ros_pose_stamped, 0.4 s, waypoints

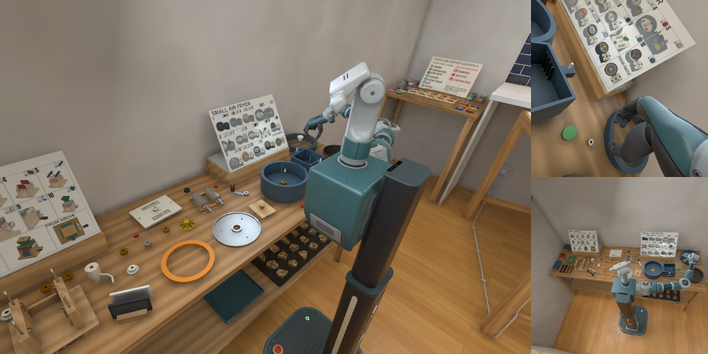R 560 -564 151, 8 -12 -99, 88 48 1, 32, tips 15 24 125, 24 70 125, 6 71 125, -10 40 66, -21 39 60. Base. Camera -238 648 815, 57 -61 -55, -70 -71 5
pose: {position: {x: 0.5601, y: -0.5635, z: 0.1507}, orientation: {x: 0.507, y: 0.859, z: -0.033, w: 0.067}}
gripper: {position: 0.0318}
thumb: {thumb_x: 0.0153, thumb_y: 0.0236, thumb_z: 0.1246}
index: {index_x: 0.0238, index_y: 0.0703, index_z: 0.1251}
middle: {middle_x: 0.0060, middle_y: 0.0706, middle_z: 0.1251}
ring: {ring_x: -0.0098, ring_y: 0.0400, ring_z: 0.0664}
little: {little_x: -0.0213, little_y: 0.0393, little_z: 0.0598}
base: {forward: 0.0000, left: 0.0000, turn_left: 0.000}

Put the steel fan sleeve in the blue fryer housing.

pose: {position: {x: 0.5651, y: -0.5764, z: 0.0489}, orientation: {x: 0.571, y: 0.816, z: -0.048, w: 0.074}}
gripper: {position: 0.0323}
thumb: {thumb_x: 0.0154, thumb_y: 0.0232, thumb_z: 0.1238}
index: {index_x: 0.0238, index_y: 0.0705, index_z: 0.1251}
middle: {middle_x: 0.0059, middle_y: 0.0707, middle_z: 0.1251}
ring: {ring_x: -0.0098, ring_y: 0.0400, ring_z: 0.0658}
little: {little_x: -0.0207, little_y: 0.0394, little_z: 0.0593}
base: {forward: -0.0002, left: -0.0001, turn_left: 0.000}
